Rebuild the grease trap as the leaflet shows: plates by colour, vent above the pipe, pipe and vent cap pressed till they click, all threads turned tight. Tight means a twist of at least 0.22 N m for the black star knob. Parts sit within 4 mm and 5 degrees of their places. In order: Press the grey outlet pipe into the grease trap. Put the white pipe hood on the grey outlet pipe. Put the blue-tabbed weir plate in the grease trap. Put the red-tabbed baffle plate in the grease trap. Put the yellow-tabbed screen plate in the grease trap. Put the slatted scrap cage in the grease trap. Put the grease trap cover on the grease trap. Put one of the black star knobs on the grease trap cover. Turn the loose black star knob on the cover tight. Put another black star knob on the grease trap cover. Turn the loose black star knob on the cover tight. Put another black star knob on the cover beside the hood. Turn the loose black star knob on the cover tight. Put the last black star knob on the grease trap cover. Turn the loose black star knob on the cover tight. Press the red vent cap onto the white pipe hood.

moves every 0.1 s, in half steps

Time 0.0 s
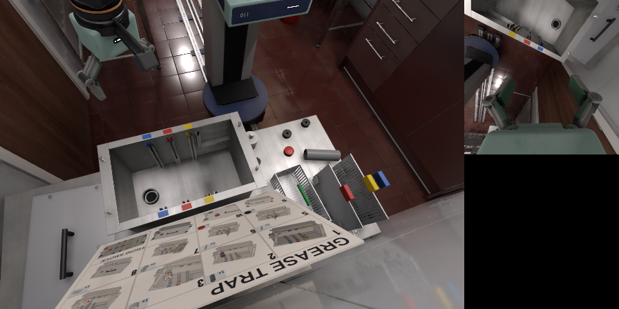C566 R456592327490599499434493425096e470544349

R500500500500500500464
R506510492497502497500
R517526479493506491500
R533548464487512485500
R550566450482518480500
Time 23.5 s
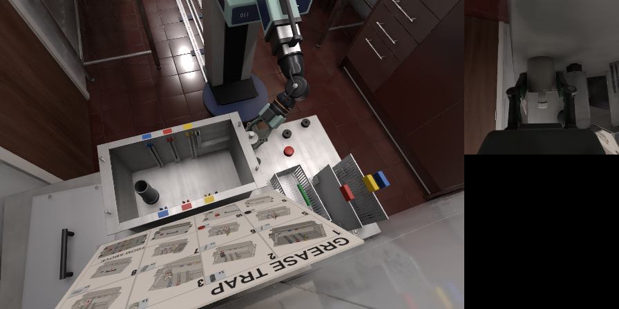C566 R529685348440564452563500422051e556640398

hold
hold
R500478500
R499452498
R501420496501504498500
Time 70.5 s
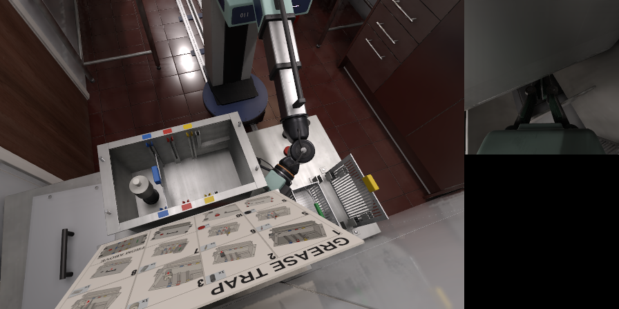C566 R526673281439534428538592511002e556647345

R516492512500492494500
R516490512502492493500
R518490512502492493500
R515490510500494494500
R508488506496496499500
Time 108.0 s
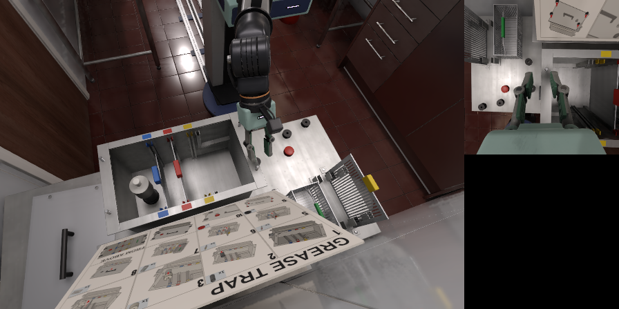C566 R529633311520585451407500462032e517588363

R639496498484486496500
R638496496481486493500
R638498494481488493500
R637498492481492493500
R639498492484496494500
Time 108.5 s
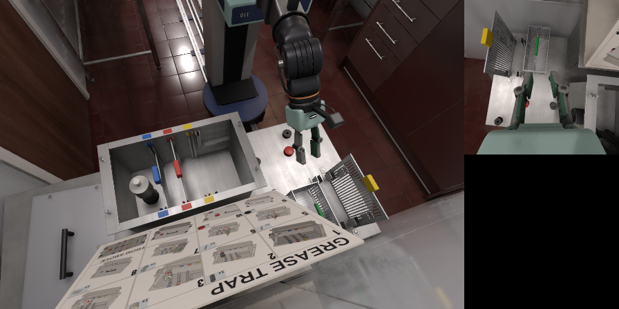C566 R557633310527578444411498455032e539591367

R638498490486500496500
R638498488489504497500
R635500485491510498500
R634500483496514499500
R628502482498518501500
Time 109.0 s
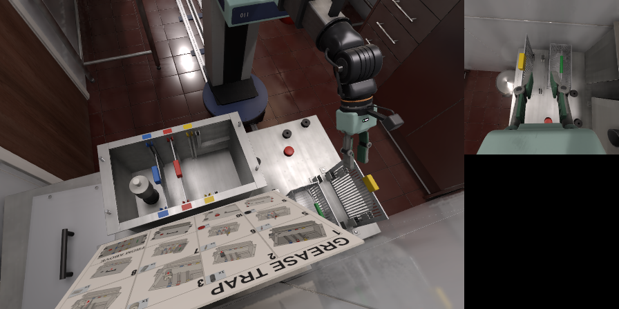C566 R589633307524573436408496460032e565593367

R608500484498518501500
R580500490500514500500
R548500495500508500500
R526500497500504500500
hold
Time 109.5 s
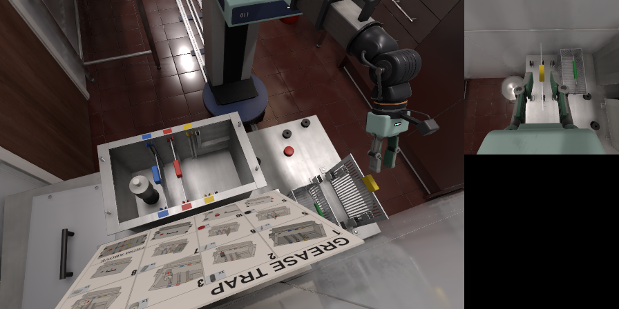C566 R603633305519573434405496468032e583593365

hold
hold
R500518494
R501534489
R502550485
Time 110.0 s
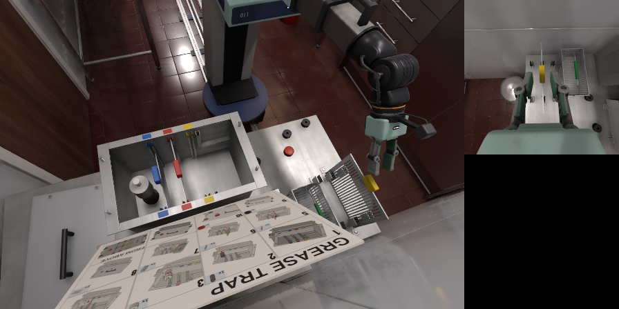C566 R604636304519573434405496468032e583595364

R501558483
R501558483
R502556485
R503548487
R501540489
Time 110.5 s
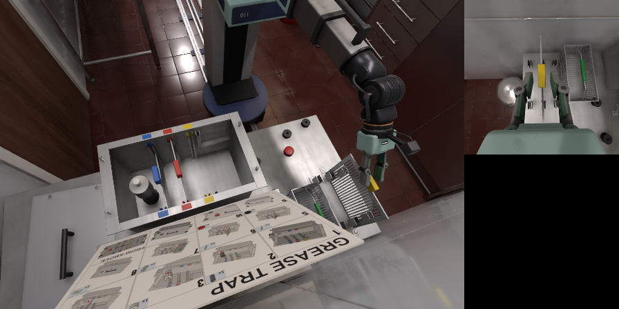C566 R604648300519573434405496468033e584605361

R502526493
R501516496
hold
hold
hold
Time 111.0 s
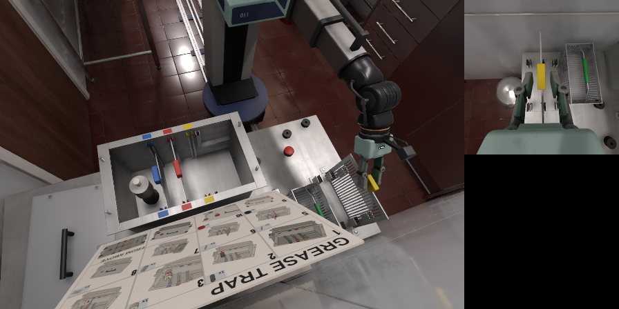C566 R604651299519573434405496468033e584609360

R500500500500500500468
hold
hold
hold
hold
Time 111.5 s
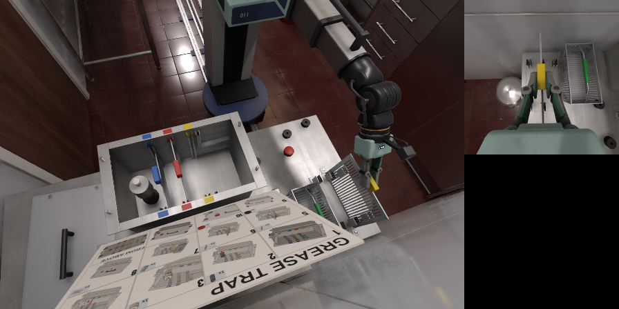C566 R604651299519573434405496468013e584609360

hold
hold
hold
R500478500
R500454500
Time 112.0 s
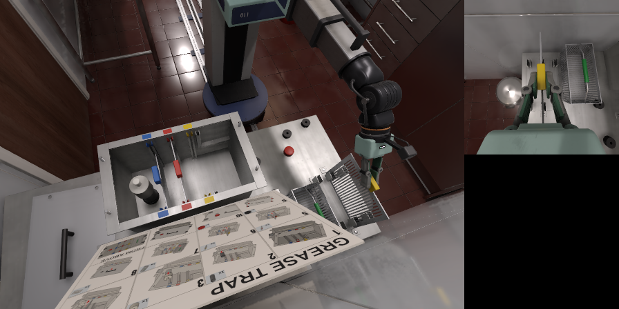C566 R604649299519573434405496468013e584608360

R501428502
R499414502
R498408501
R492406502500498500500
R471414506500494500500
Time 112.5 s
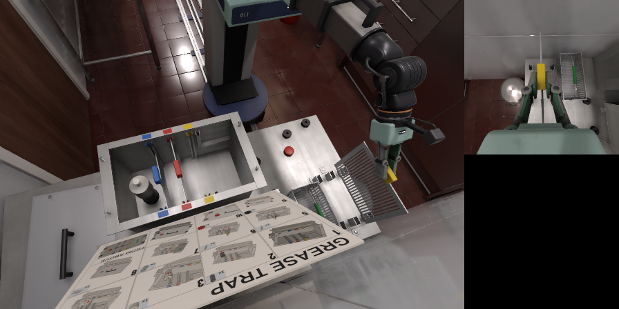C566 R604633300519573435405496468013e584593360

R441424513499488498500
R412436519499482498500
R392444522498478499500
R382450525498476501500
R379452526500474500500
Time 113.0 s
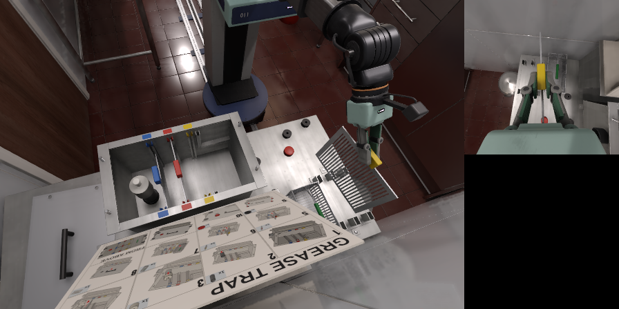C566 R583617304529573438411496454013e563581363

R377450527500474500500
R377450527500476500500
R377450527500476500500
R379452526500478500500
R378450524500482500500
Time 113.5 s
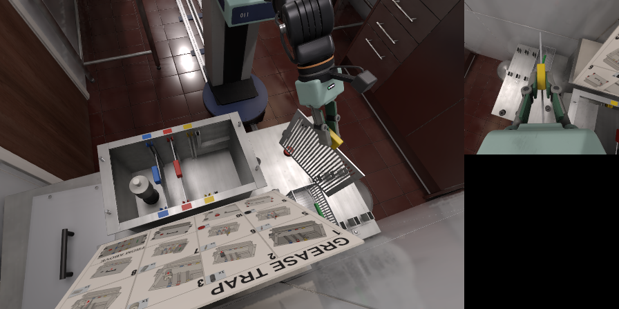C566 R559608309539573444420497440013e535572365

R378450524500488500500
R377448522501496498500
R376450518501504498500
R375454513501512498500
R371462507500518500500
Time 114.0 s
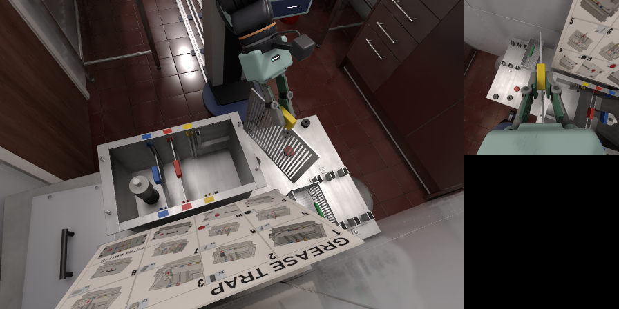C566 R529596314541573445421498439013e511563368

R368478502500524500500
R366490496499530498500
R364500491501532498500
R364506489502534499500
R373512490502532499500
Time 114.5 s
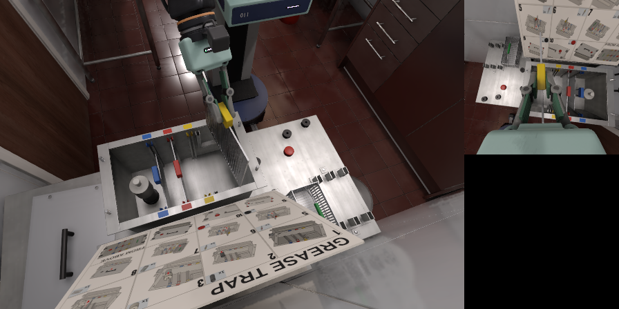C566 R499595312529573438409500458013e492561370

R390518492500528500500
R424528495500520500500
R458538497
R483532499
R496520499
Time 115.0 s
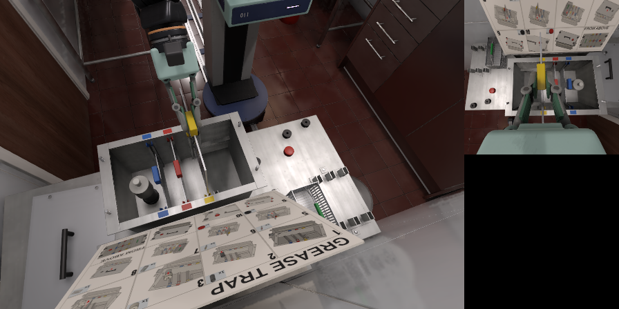C566 R486601311522573435405500468013e483566371

hold
hold
hold
hold
R501506502
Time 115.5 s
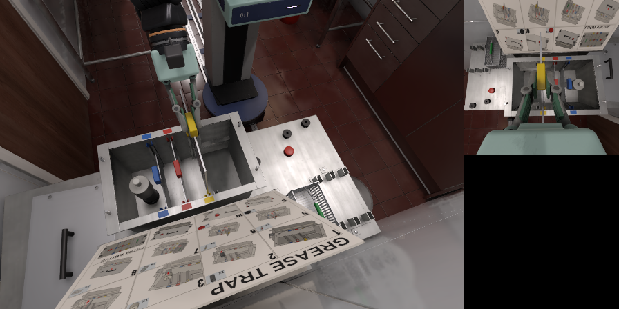C566 R486602311522573436405500468013e483567371

R499514502
R499520502
R500522500
R500516500498502501500
hold
